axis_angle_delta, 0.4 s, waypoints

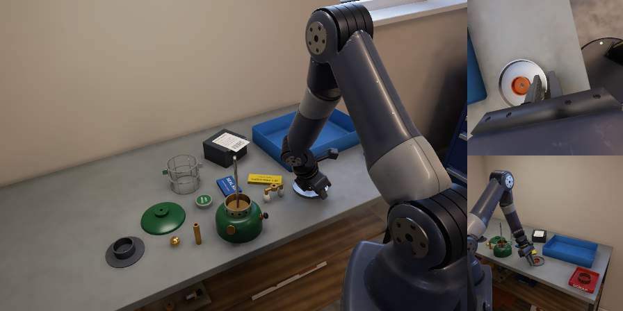R 253 -358 21, -34 -34 -88, -71 71 0, 18. Base. Camera 232 449 710, 28 -77 -57, -95 -31 -6

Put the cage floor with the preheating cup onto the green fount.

position: 0.0 0.1 -0.4; rotation: -0.95 -0.29 -0.13 0.4; gripper: 0.0
base: 0.0 0.0 0.0
